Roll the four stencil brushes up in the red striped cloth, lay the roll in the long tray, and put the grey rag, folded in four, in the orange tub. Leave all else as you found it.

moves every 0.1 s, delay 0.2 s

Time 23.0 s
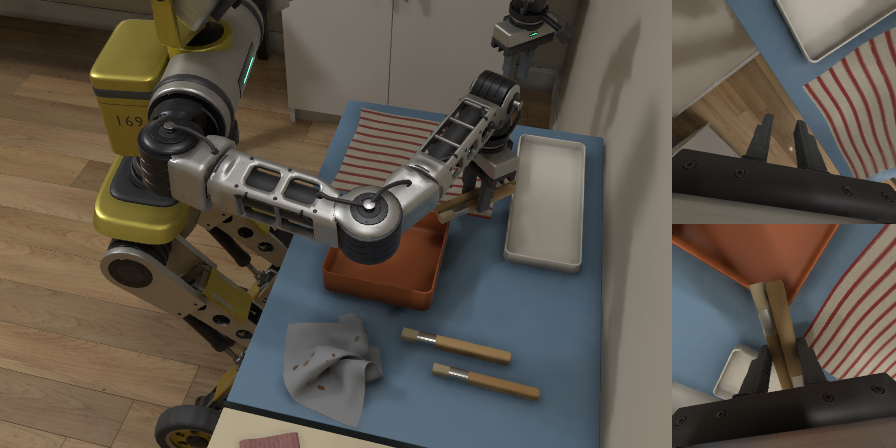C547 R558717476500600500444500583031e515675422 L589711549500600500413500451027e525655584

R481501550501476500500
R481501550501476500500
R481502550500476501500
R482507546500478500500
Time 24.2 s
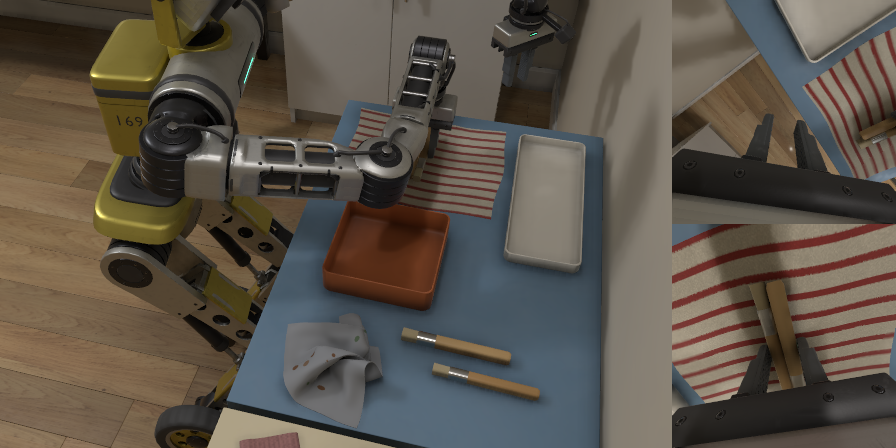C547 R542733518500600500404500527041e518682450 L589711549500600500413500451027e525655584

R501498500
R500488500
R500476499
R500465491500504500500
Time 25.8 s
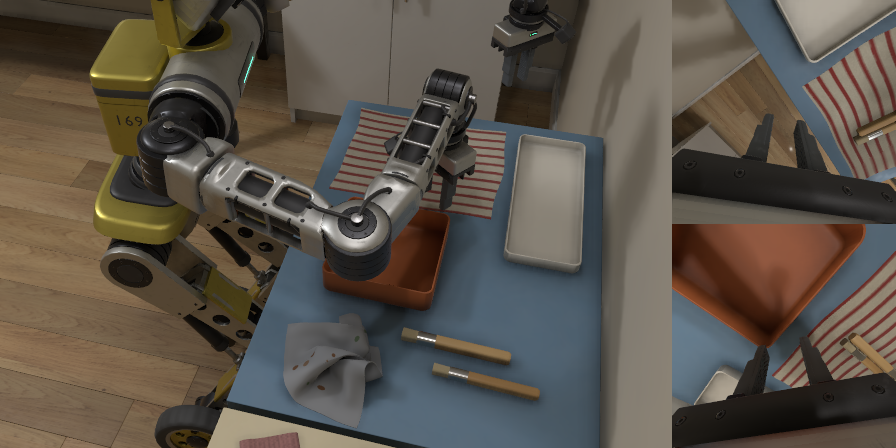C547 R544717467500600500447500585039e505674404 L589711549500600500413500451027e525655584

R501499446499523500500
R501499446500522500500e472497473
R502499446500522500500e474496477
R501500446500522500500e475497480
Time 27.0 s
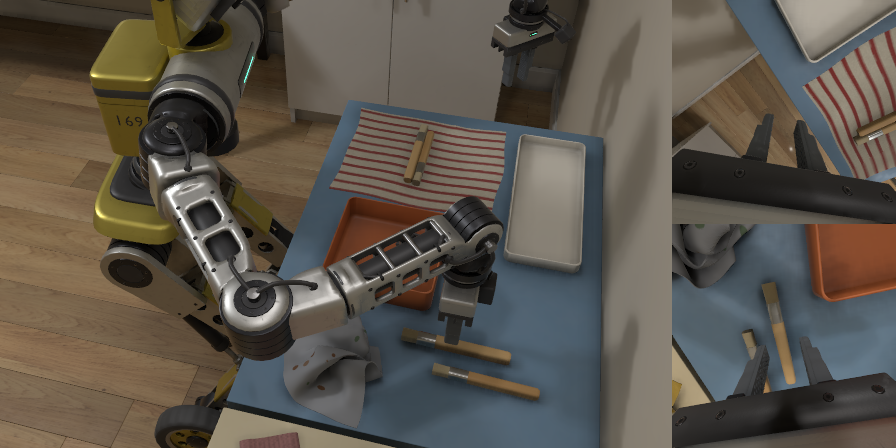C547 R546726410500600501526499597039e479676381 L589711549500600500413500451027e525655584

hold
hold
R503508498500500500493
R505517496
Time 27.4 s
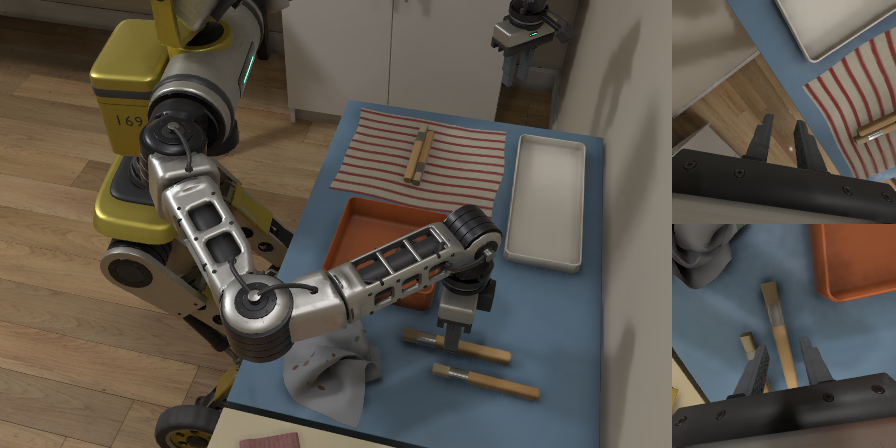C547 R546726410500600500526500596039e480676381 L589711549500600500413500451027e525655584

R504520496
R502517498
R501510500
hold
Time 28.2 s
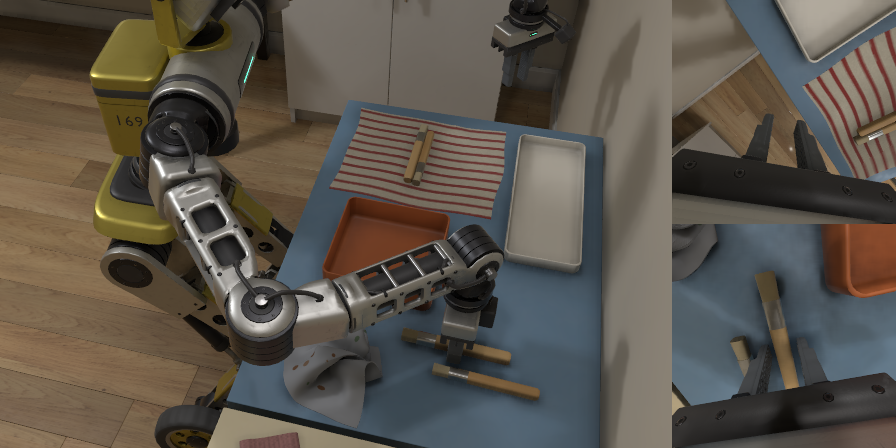C547 R547734409500600500526500596022e480679382 L589711549500600500413500451027e525655584

hold
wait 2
R500482500
R500465502
R500456509500497500500
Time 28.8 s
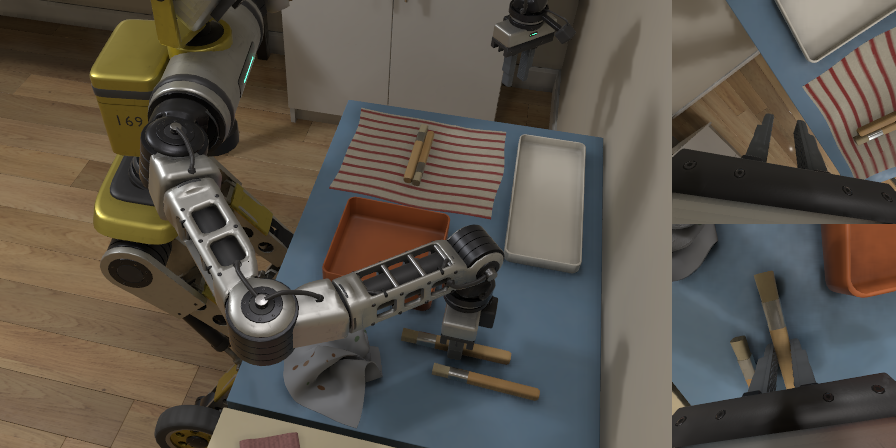C547 R547732409500600500526500596017e480678382 L589711549500600500413500451027e525655584

R501460519500492500500e511485505
R502475534500485500500e516490509
R502491546500480500500e522496514
R502501553500478500500e523501516
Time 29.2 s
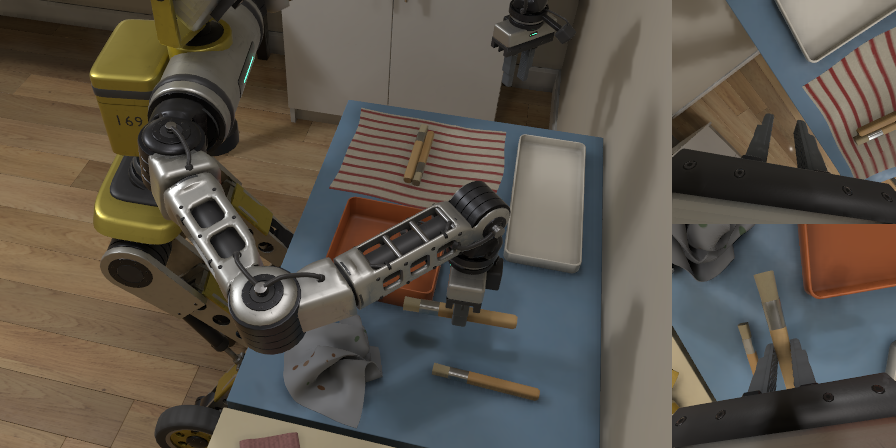C547 R548716417500600500515500599017e484673384 L589711549500600500413500451027e525655584

R502502554500478500500e526502520
R502501554500477500500e527502523
R502500553501477500500e527499525
R502501553501478500500 Le500498499
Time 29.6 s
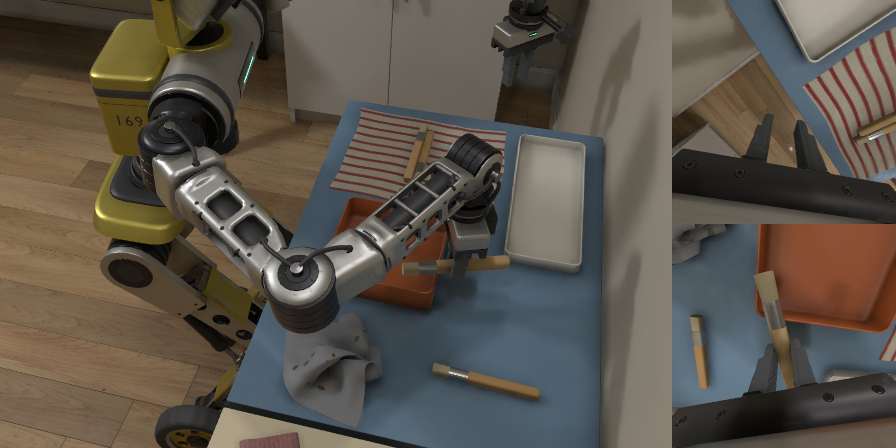C547 R548717440500600499482501598017e495673392 L589711549500600500413500451027e525655584

R503501553500478500500
R503501554500477500500
R502502553500477500500
R502501553500478500500
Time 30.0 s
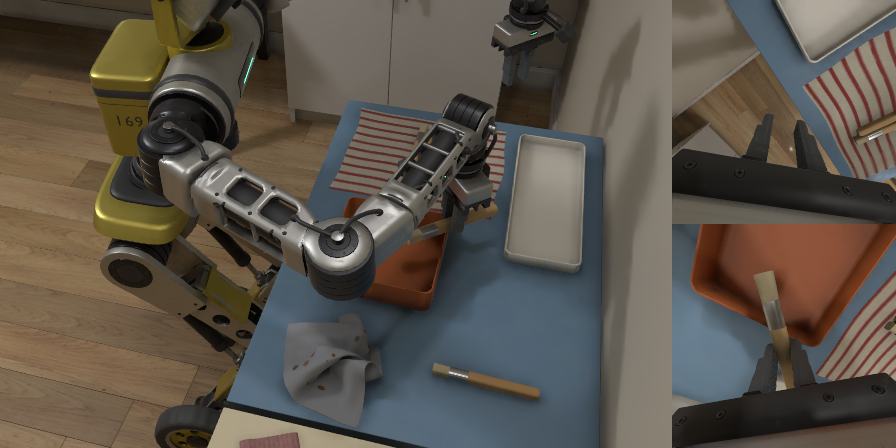C547 R549717462500600500450500587017e507673405 L589711549500600500413500451027e525655583

R502501553501478500500
R502501554501478500500
R502501553500478500500
R503501553500478499500
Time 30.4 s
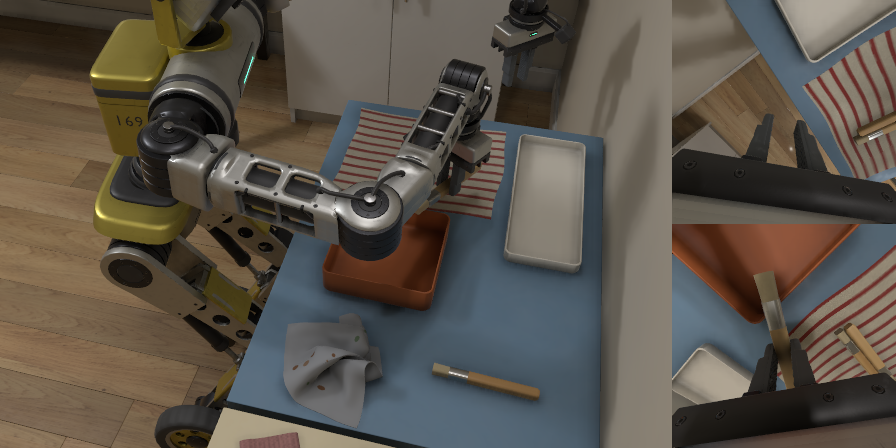C547 R550718485499600500425500566017e515673423 L589711549500600500413500451027e525655583

R503502553501478499500
R502506549501479499500
R502513542500482500500
R501522529500488500500e500505528
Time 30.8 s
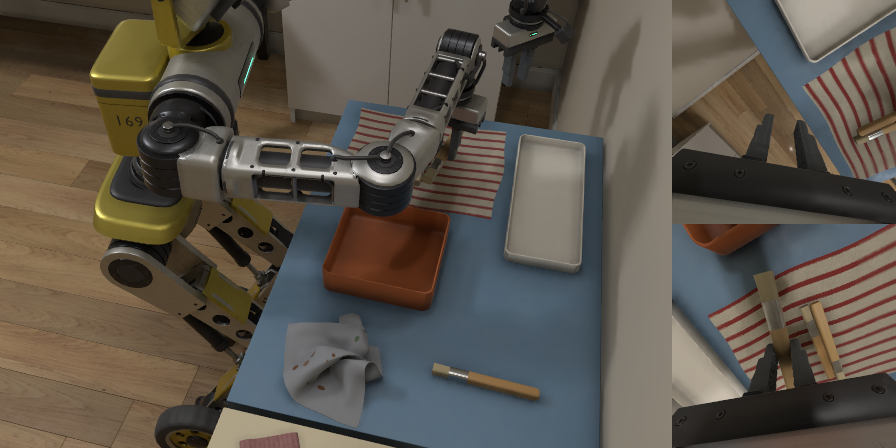C547 R551719507500600500408500539017e519673443 L589711549500600500413500451027e525655583

R501529516500493500500
R501530505
R500527501501500499510
R501516499501500499508
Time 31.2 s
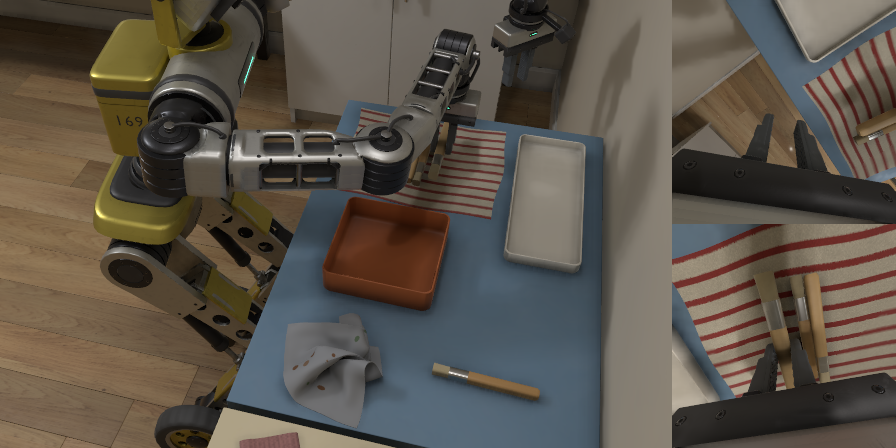C547 R551730516499600499404500527017e519677452 L589711549500600500413500451027e525655583

R502506499500500500500
hold
R501498500
R501488500
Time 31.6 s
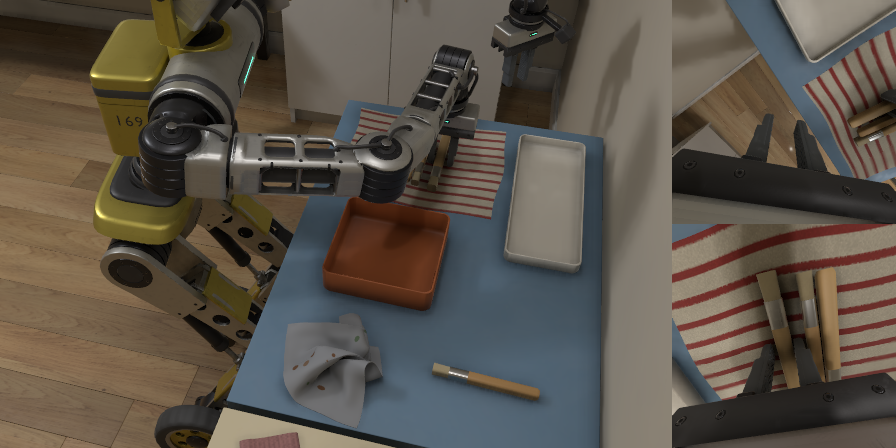C547 R552734515500600500404500527025e518679452 L589711549500600500413500451027e525655583

R500476498
R500465491500497500500
R500461481500493500503
R501471466500487500500
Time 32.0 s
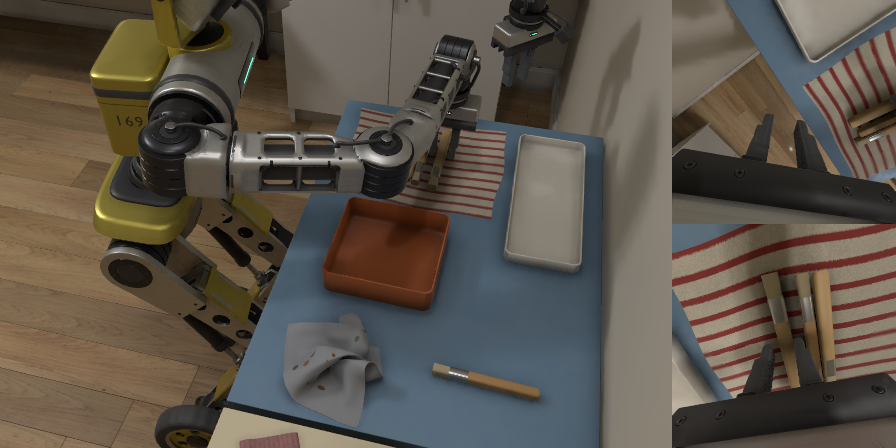C547 R552725514500600500403500525025e519675450 L589711549500600500413500451027e525655583

R501486453500482500500e497492455
R501496446500480500500
R501499446500480500503
R500500446500480501500
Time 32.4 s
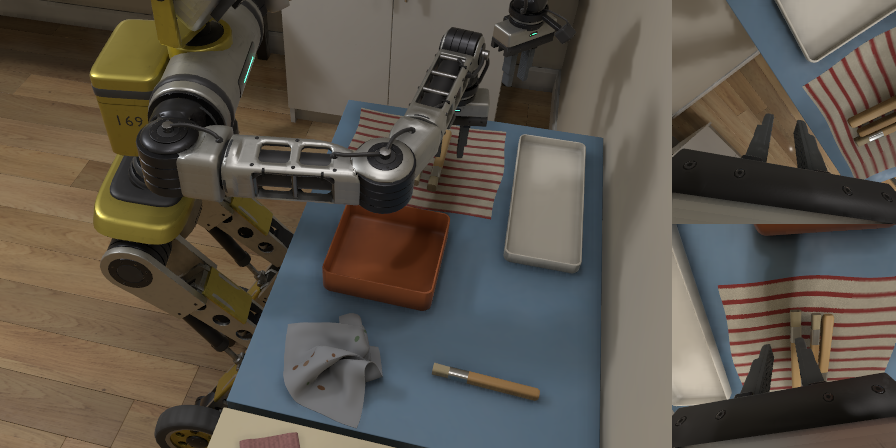C547 R552717496501600500400501502028e518671433 L589711549500600500413500451027e525655583

R501500446499480501500
R501500446499479500500
R501500446500479500504
R501499445500480500500e478497462
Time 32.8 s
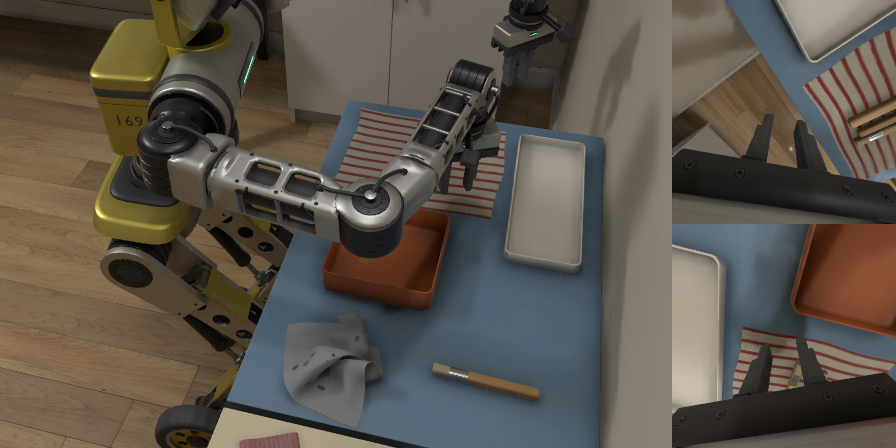C547 R553717473500600500404500472031e512673414 L589711549500600500413500451027e525655583

R501499445499480500500
R501499446499479500500
R501500446500479501503
R501500445500480501500
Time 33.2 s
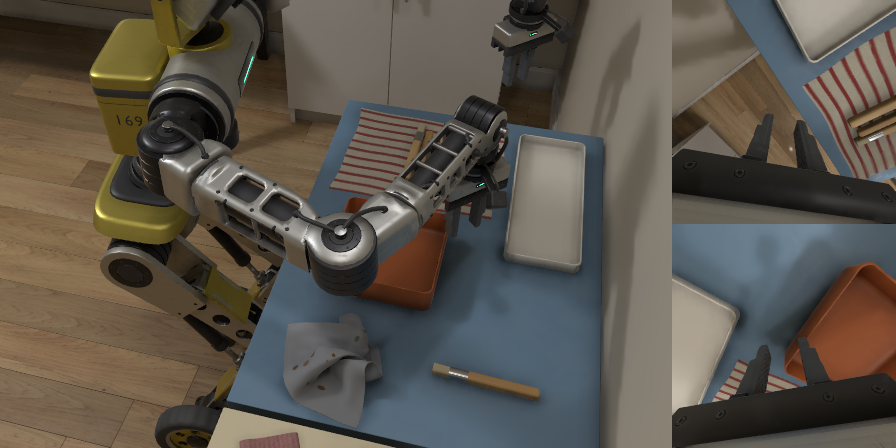C547 R553717450501600500417500445035e502672400 L589711549500600500413500451027e525655583

R500500445500480500500
R501499446499479500500
R501499446499479500504
R501499446500480500500e481495485
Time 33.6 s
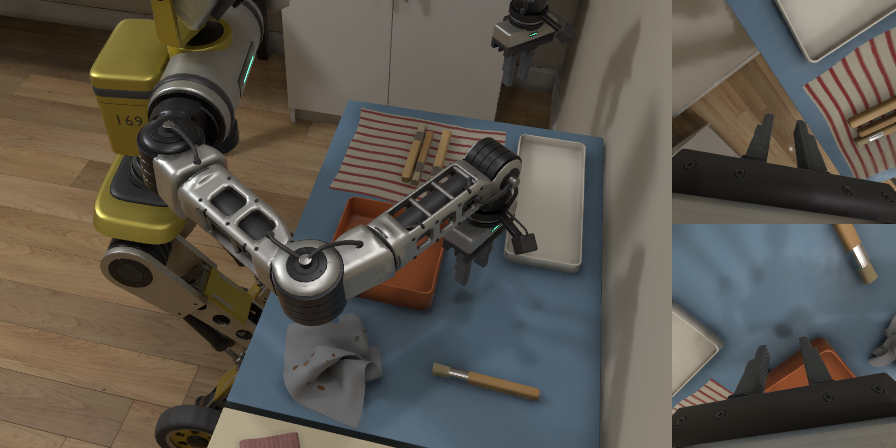C547 R554717426500600500437500423038e493672390 L589711549500600500413500451027e525655583

R501501446500480500500
R501505448500480499500
R501511454500482499500
R501522470499488500500
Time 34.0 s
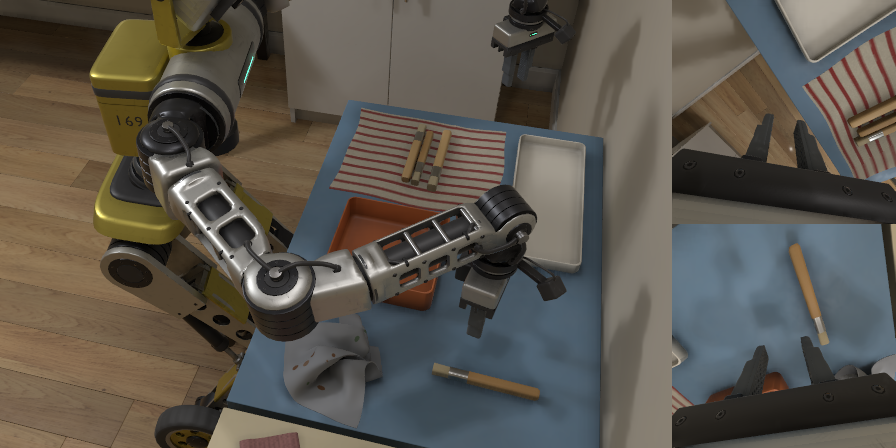C547 R554717404500600501462500408042e485671384 L589711549500600500413500451027e525655583

R500528486
R500520497499498500500
R500507499
hold
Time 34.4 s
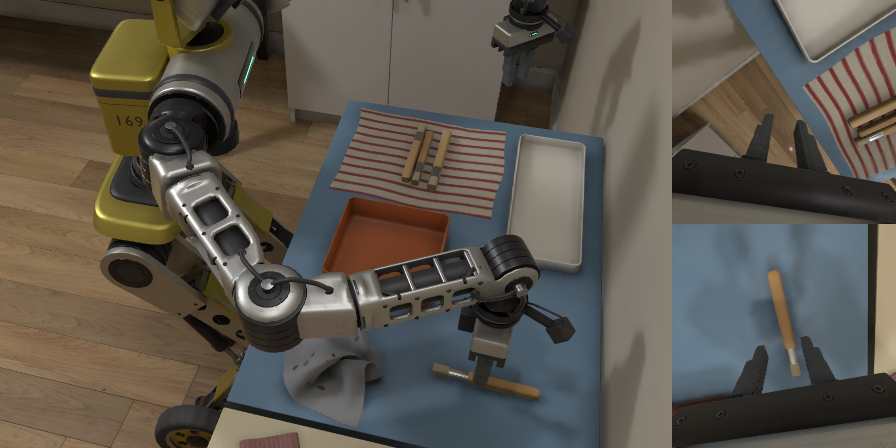C547 R554726395500600500472500404042e483675383 L589711549500600500413500451027e525655583

hold
R504508498
R507516495500499500500
R506520496
R502517498
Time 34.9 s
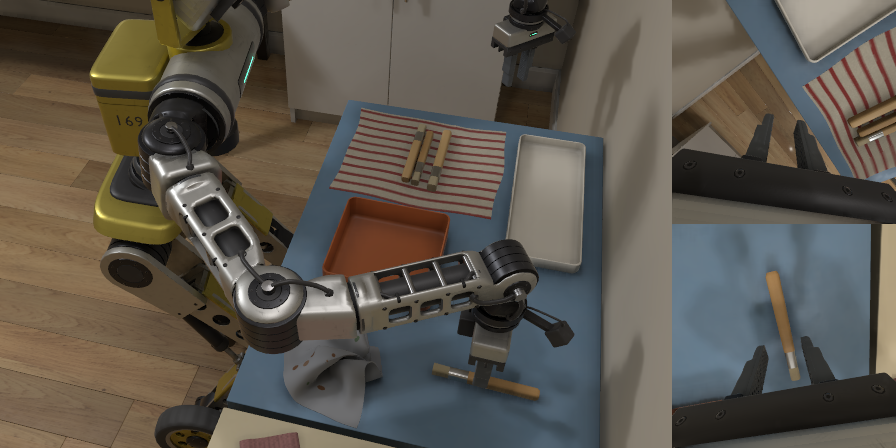C547 R555729395500600500473500404042e485676384 L589711549500600500413500451027e525655583

R500510500
hold
hold
R500500500500500500460
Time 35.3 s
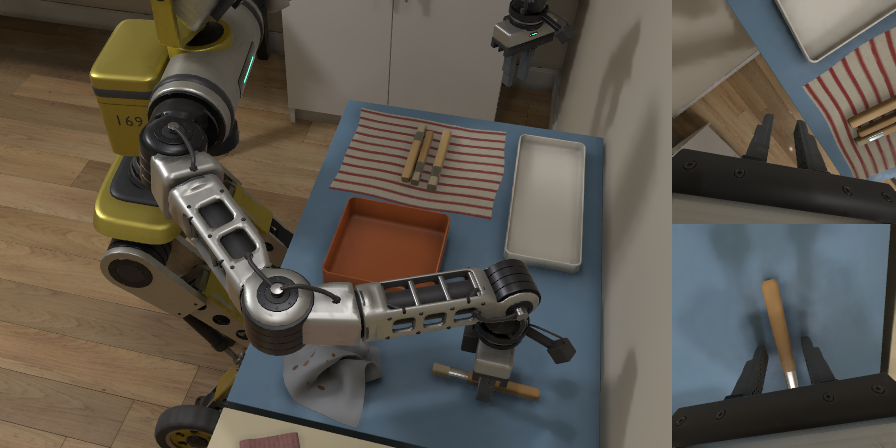C547 R556734394500600500473500404042e485678385 L589711549500600500413500451027e525655583

R500500500500500500460
R500500500500500500465
hold
hold
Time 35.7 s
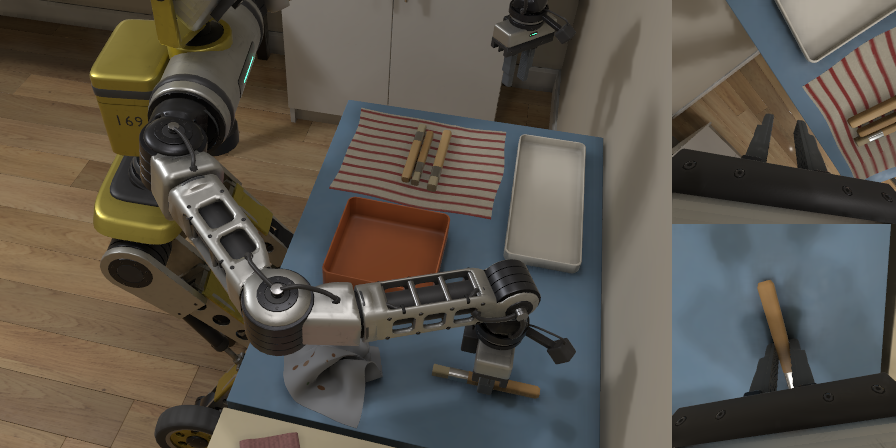C547 R556734394500600500473500404015e485678385 L589711549500600500413500451027e525655583

hold
R500483500
R500465502e501485499
R501456509500503500500e501481500
R500460519501507500500
R501476535500513500500
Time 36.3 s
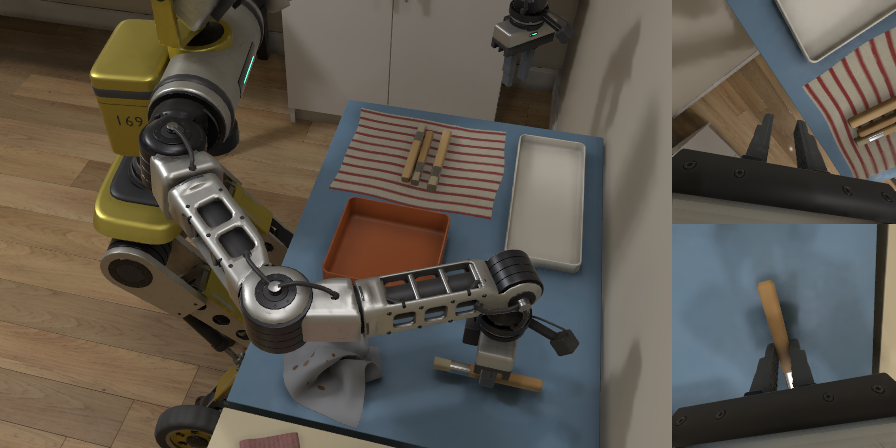C547 R556725395500600500473500404015e485673384 L589711549500600500413500451027e525655583

R501491548500518500500
R502500554500520501500
R501501554501521500500
R501501554501521500500
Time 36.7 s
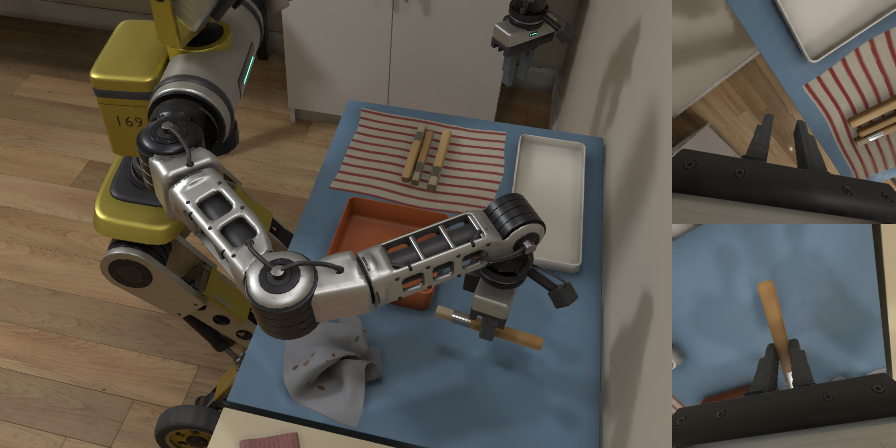C547 R557716411500600499454500411015e490671388 L589711549500600500413500451027e525655583

R501501554500521500500e520499518
R501501554500521500500e523498522
R502501554500521500500e521500523
R502501554501520500500e522502526
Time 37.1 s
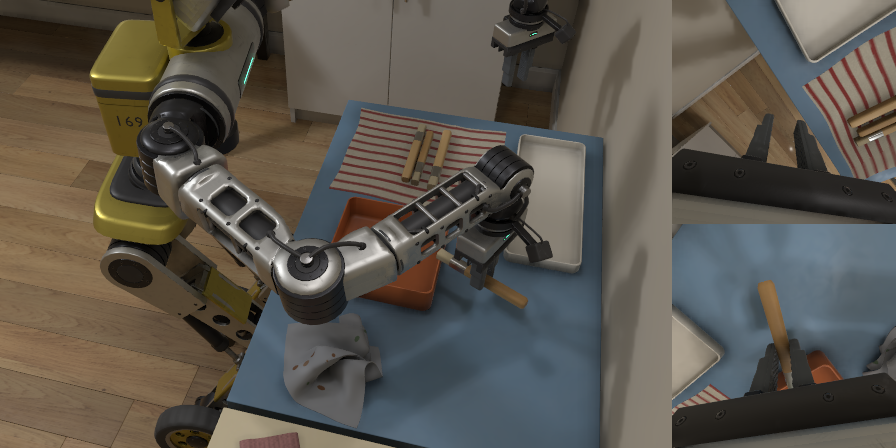C547 R557717434500600499429500430015e499672395 L589711549500600500413500451027e525655583

R501501554501520500500e522502529
R501501554500521500500e521501531
R501501554500521500500e521500535
R501502553500521500500e519499536
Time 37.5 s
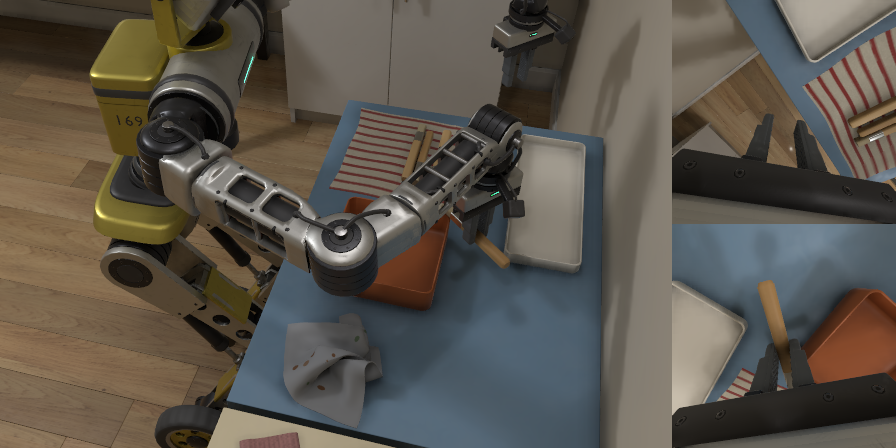C547 R558717457500600500411500454015e508672408 L589711549500600500413500451027e525654583

R502500554501521500500
R502500554501521500500
R501501554500520500500
R501501554500520500500
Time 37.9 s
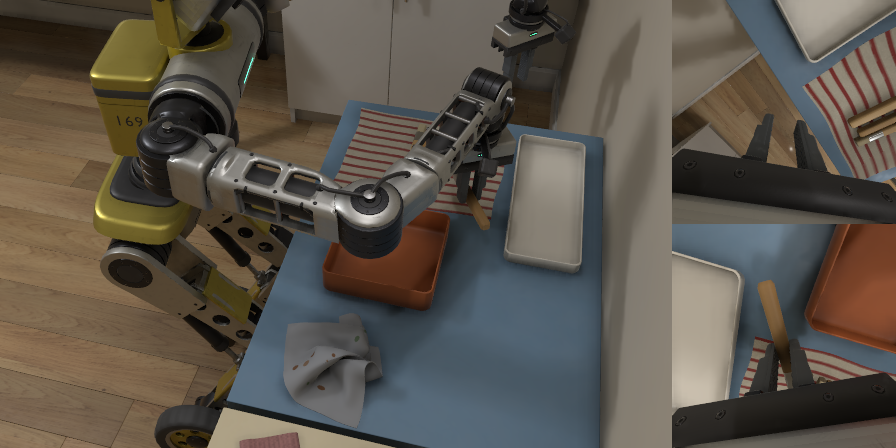C547 R558718480500600500401500483015e516672425 L589711549500600500413500451027e525655583

R501502553500520499500
R502506549500519499500
R501513543500517499500
R501522530501511500500
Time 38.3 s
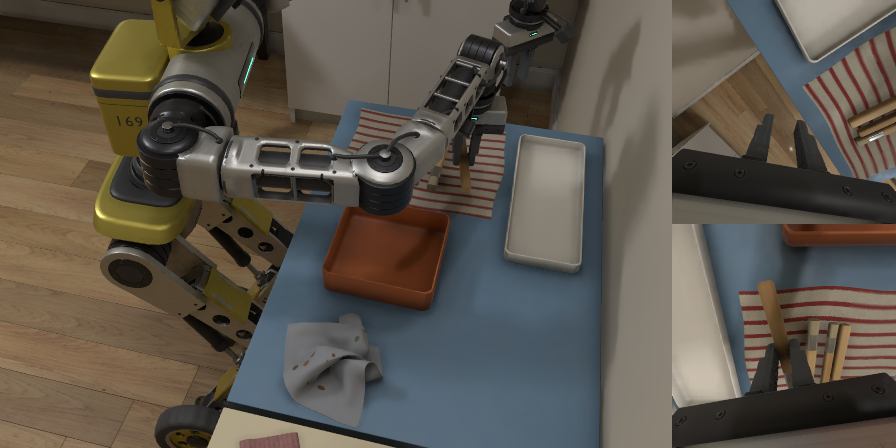C547 R558718502500600499401500512015e519672445 L589711549500600500413500451027e525655583

R500528516501506500500e498512513
R500530506e499512505
R500527502500501499510
R502517499500500500508
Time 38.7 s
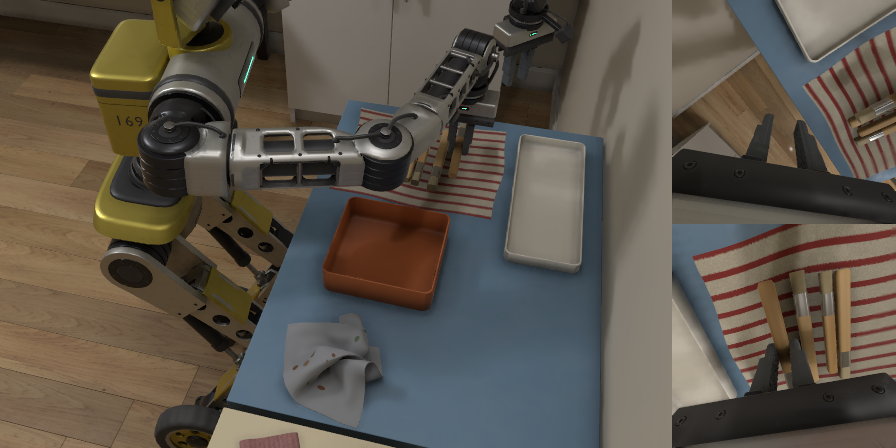C547 R559728513500600500404500527015e518677454 L589711549500600500413500451027e525655583

R503506498
hold
R501498501
R500488500
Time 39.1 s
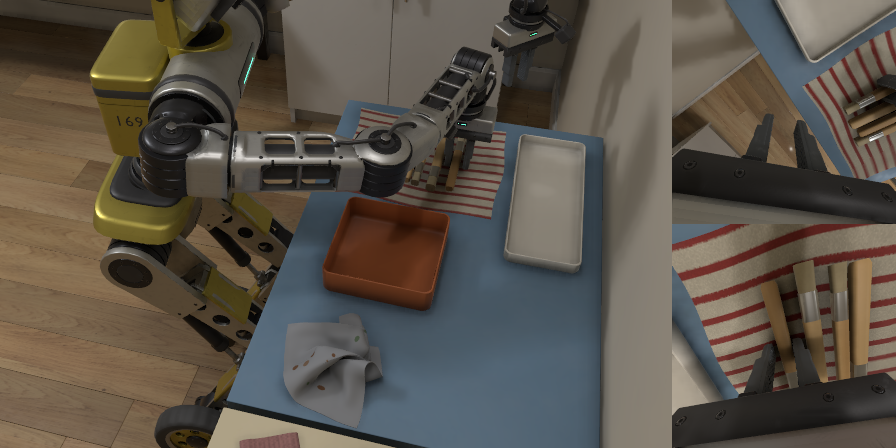C547 R559734513500600500404500527023e518679454 L589711549500600500413500451027e525655583

R500476498500499500500
R502469490500493499500
R505470481500486499500 L499502498
R508482469500478500500 L494512487
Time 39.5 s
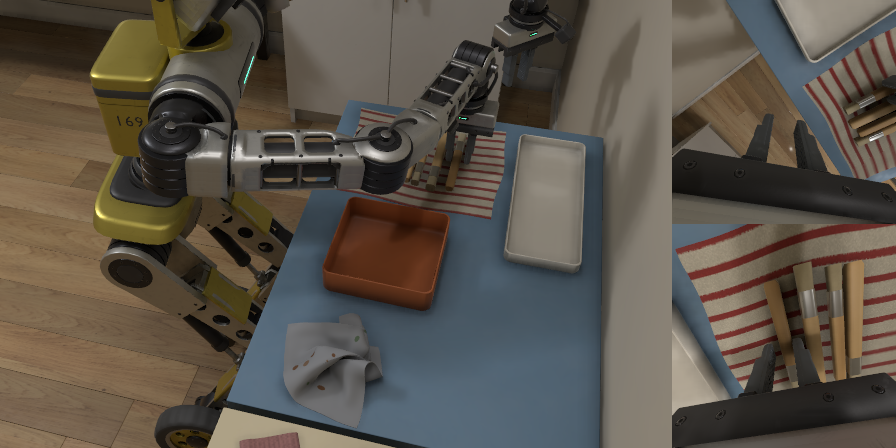C547 R559728513500600500403500526023e519675452 L589711549500600500413500451027e525655583

R510496459500471501503 L489523476
R511504454500468501500 L487529471
R511506454500468500500e497500467 L487527473
R510506459500470500500e495498470 L492517484
